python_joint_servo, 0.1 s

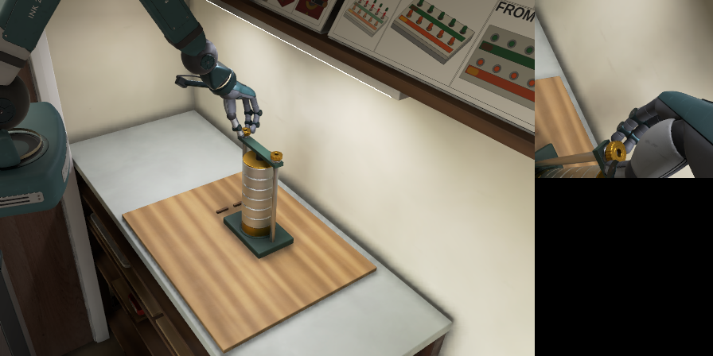R joints -15 26 123 -7 -23, 552 133 292, 11 -22 -97, 83 55 -3, 19, tips 14 29 124, 24 64 126, 6 62 125. Torso joints 876. Base. Camera 242 -935 928, 27 77 -57, 95 -31 3
arm.servo_j([-0.263, 0.461, 2.146, -0.120, -0.409])
arm.gripper.move(0.019)
arm.move_thumb(0.014, 0.029, 0.124)
arm.move_index(0.024, 0.064, 0.126)
arm.move_middle(0.006, 0.062, 0.125)
torso.move(0.876)
base.move(0.000, 0.000, 0.000)

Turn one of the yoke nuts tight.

arm.servo_j([-0.244, 0.462, 2.128, -0.072, -0.159])
arm.gripper.move(0.003)
arm.move_thumb(0.018, 0.051, 0.116)
arm.move_index(0.023, 0.052, 0.122)
arm.move_middle(0.005, 0.054, 0.121)
